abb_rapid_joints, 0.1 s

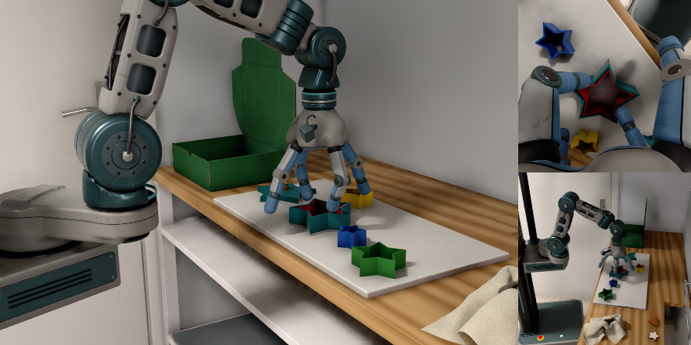R joints 64 -44 11 111 0 58 -94, 459 -271 70, 0 0 -100, 28 96 0, 58, tips 0 -39 157, 99 0 155, 0 38 158, -99 0 155. Torso joints 539. Base. Camera -392 -979 410, 68 69 -26, 70 -71 -3
MoveAbsJ [64.4,-44.0,11.1,110.5,0.1,58.4,-93.9], vmax, fine, tool0;
g_MoveTo 57.9;
Set_thumb [0.0,-39.2,156.9];
Set_index [98.7,0.0,155.2];
Set_middle [0.0,37.7,157.7];
Set_ring [-98.8,0.0,155.2];
Set_torso [539.5];
Set_base [0.0,0.0,0.0];

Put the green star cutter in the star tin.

MoveAbsJ [69.5,-45.8,12.6,107.1,0.0,60.3,-99.5], vmax, fine, tool0;
g_MoveTo 59.2;
Set_thumb [0.0,-38.6,156.8];
Set_index [112.8,0.0,147.2];
Set_middle [0.0,38.8,157.7];
Set_ring [-112.8,0.0,147.1];
Set_torso [540.3];
